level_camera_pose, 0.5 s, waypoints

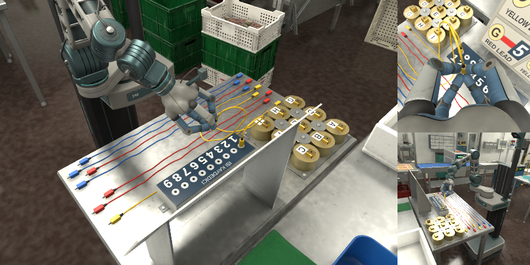R 23 576 609, 66 75 -5, -58 46 -67, 10, tips 0 -19 155, 18 0 155, 0 10 151, -10 0 151. Base. Camera 717, 0 71 71, 100 1 0
R506644402566575495442546433010t500500500i500500500m500500500r500500500 B500500500

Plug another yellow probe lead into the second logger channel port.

R511650405566575496443547433000t500506497i492497496m500499500r501500500
